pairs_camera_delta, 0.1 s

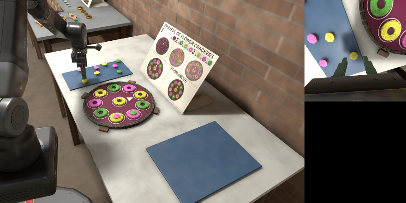R -343 -138 1209, -4 78 63, 25 62 -75, 44. Base. Camera 739, 4 -77 -63

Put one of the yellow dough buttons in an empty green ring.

position x=-4 y=+2 z=+9 rotation rx=+0.3 ry=-0.1 rz=+0.1 | base forward=+0 left=+0 turn_left=+0.0
